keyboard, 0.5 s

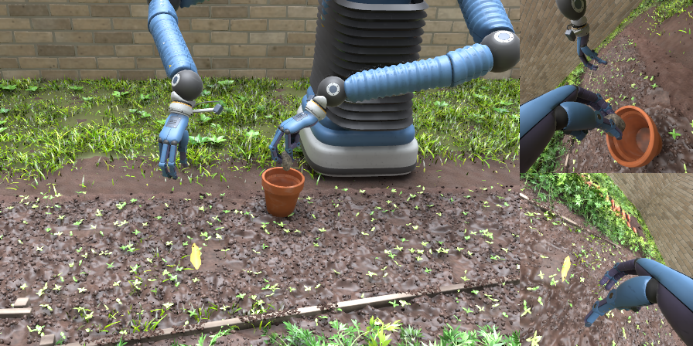R -216 632 1241, 0 100 0, -35 0 -94, 60, tips 15 4 143, 24 79 143, 6 79 142, -9 32 71. L 94 634 1328, -13 99 -5, 90 14 41, 23, tips 15 -26 145, 24 -59 142, 6 -67 143, -9 -36 57. Camera 896, 1 46 89, 100 -2 0

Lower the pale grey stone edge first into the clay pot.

L> a1 f57 x15
